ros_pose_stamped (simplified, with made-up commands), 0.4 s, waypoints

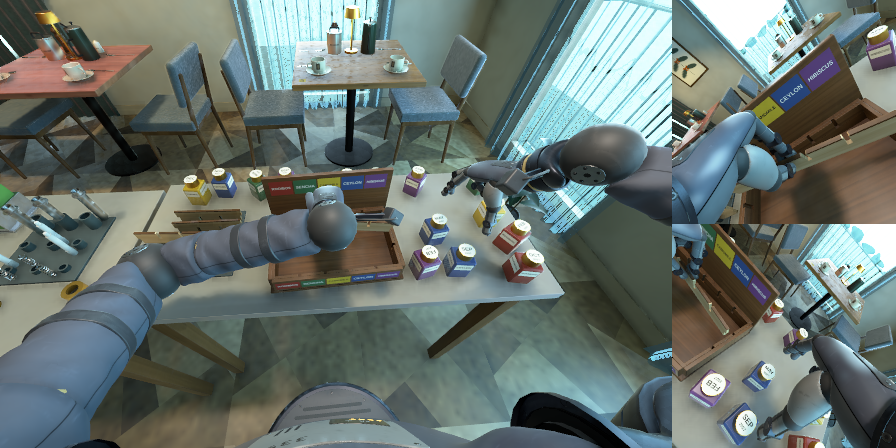R 451 -302 174, 0 0 -100, 96 29 0, 96, tips 15 -11 123, 23 106 124, 6 106 125, -10 40 66, -21 39 59. L 506 -32 105, 25 0 -97, -97 -2 -25, 2, tips 14 -35 124, 23 -51 126, 6 -54 125, -10 -41 61, -21 -40 55. Base. Head -5 51. Camera 126 -7 552, 63 -5 -78, -9 -100 0
right_pose: {position: {x: 0.4508, y: -0.3023, z: 0.1736}, orientation: {x: -0.597, y: -0.802, z: 0.000, w: 0.000}}
right_gripper: {position: 0.0960}
right_thumb: {thumb_x: 0.0150, thumb_y: -0.0112, thumb_z: 0.1230}
right_index: {index_x: 0.0232, index_y: 0.1056, index_z: 0.1243}
right_middle: {middle_x: 0.0059, middle_y: 0.1055, middle_z: 0.1253}
right_ring: {ring_x: -0.0102, ring_y: 0.0399, ring_z: 0.0663}
right_little: {little_x: -0.0213, little_y: 0.0387, little_z: 0.0595}
left_pose: {position: {x: 0.5055, y: -0.0321, z: 0.1048}, orientation: {x: -0.710, y: 0.693, z: -0.089, w: 0.091}}
left_gripper: {position: 0.0023}
left_thumb: {thumb_x: 0.0143, thumb_y: -0.0351, thumb_z: 0.1243}
left_index: {index_x: 0.0230, index_y: -0.0508, index_z: 0.1258}
left_middle: {middle_x: 0.0058, middle_y: -0.0540, middle_z: 0.1247}
left_ring: {ring_x: -0.0096, ring_y: -0.0410, ring_z: 0.0607}
left_little: {little_x: -0.0211, little_y: -0.0405, little_z: 0.0549}
base: {forward: 0.0000, left: 0.0000, turn_left: 0.000}
head: {pan: -0.086, tilt: 0.887}

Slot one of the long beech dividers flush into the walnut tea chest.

right_pose: {position: {x: 0.4508, y: -0.3022, z: 0.1737}, orientation: {x: -0.597, y: -0.802, z: 0.000, w: 0.000}}
right_thumb: {thumb_x: 0.0149, thumb_y: -0.0120, thumb_z: 0.1231}
right_index: {index_x: 0.0226, index_y: 0.1057, index_z: 0.1242}
right_middle: {middle_x: 0.0059, middle_y: 0.1053, middle_z: 0.1253}
right_ring: {ring_x: -0.0100, ring_y: 0.0398, ring_z: 0.0667}
right_little: {little_x: -0.0210, little_y: 0.0387, little_z: 0.0593}
left_pose: {position: {x: 0.5106, y: -0.0316, z: 0.1006}, orientation: {x: -0.753, y: 0.636, z: -0.144, w: 0.090}}
left_gripper: {position: 0.0000}
left_thumb: {thumb_x: 0.0152, thumb_y: -0.0402, thumb_z: 0.1236}
left_index: {index_x: 0.0233, index_y: -0.0523, index_z: 0.1256}
left_middle: {middle_x: 0.0057, middle_y: -0.0523, middle_z: 0.1239}
left_ring: {ring_x: -0.0097, ring_y: -0.0411, ring_z: 0.0605}
left_little: {little_x: -0.0207, little_y: -0.0405, little_z: 0.0549}
head: {pan: -0.084, tilt: 0.885}
